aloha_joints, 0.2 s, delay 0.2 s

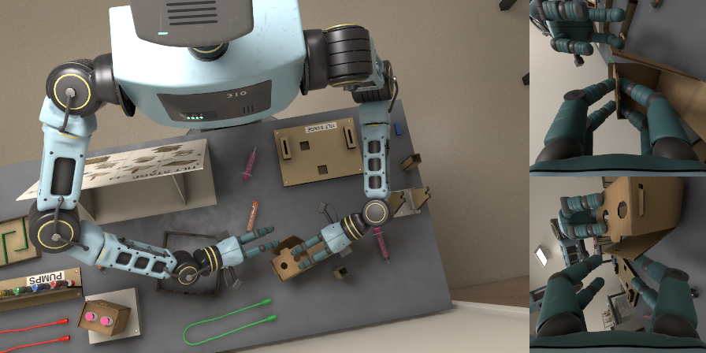R joints 60 30 -112 83 -8 35 -125, 345 64 900, -22 92 -33, 4 -33 -94, 40, tips 19 -28 131, 19 29 132, -19 27 131, -19 -28 131. L joints -16 25 -3 101 89 -61 -85, 401 141 898, 34 -84 -41, -15 39 -91, 0, tips 19 6 130, 19 -8 130, -19 -8 130, -19 6 131. Torso joints 814. Base. Camera 446 44 2101, -21 3 -98, 13 99 0
[-0.285, 0.435, -0.044, 1.759, 1.561, -1.061, -1.487, 0.00, 0.019, 0.006, 0.130, 0.019, -0.008, 0.130, -0.019, -0.008, 0.130, -0.019, 0.006, 0.131, 1.041, 0.516, -1.949, 1.451, -0.133, 0.614, -2.181, 0.36, 0.019, -0.028, 0.131, 0.019, 0.029, 0.132, -0.019, 0.027, 0.131, -0.019, -0.028, 0.131, 0.814, 0.000, 0.000, 0.000]

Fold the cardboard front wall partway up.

[-0.249, 0.460, -0.083, 1.786, 1.480, -1.056, -1.362, 0.00, 0.019, -0.005, 0.125, 0.019, 0.013, 0.119, -0.019, 0.011, 0.121, -0.019, -0.017, 0.117, 1.241, 0.526, -2.103, 1.472, -0.145, 0.607, -1.993, 0.36, 0.019, -0.028, 0.131, 0.019, 0.028, 0.130, -0.019, 0.027, 0.131, -0.019, -0.028, 0.131, 0.814, 0.000, 0.000, 0.000]
